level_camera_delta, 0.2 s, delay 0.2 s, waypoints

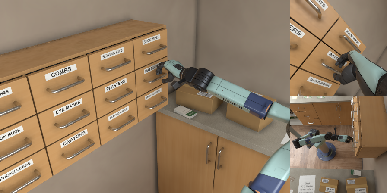R 52 502 1155, -45 67 60, -40 -74 53, 25, tips 15 27 125, 23 67 125, 6 67 125, -10 40 66, -21 39 60. Camera 1785, -2 46 89, 100 4 0

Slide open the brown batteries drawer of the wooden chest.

R486522528501502502490t500505500i500496500m500496500r500500500l500500500
